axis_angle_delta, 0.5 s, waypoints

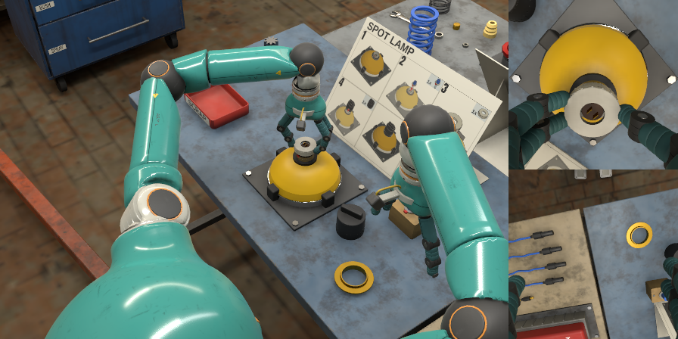R 439 -21 320, 0 0 -100, 0 100 0, 126, tips 0 -75 146, 12 74 147, -12 74 147. L 496 425 134, 1 -1 -100, -77 64 -1, 43, tips 0 31 145, 12 -29 146, -12 -30 146. Base. Camera -66 -562 1193, 28 65 -71, 90 -43 -3

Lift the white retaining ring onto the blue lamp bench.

right position: 0.0 0.0 0.0
left position: -4.2 5.6 2.7; rotation: 0.01 -0.01 -1.00 27.8; gripper: 2.8; thumb: 0.0 -2.5 -0.8; index: 0.0 1.8 -0.5; middle: 0.0 1.9 -0.5
base: -0.1 0.0 0.0
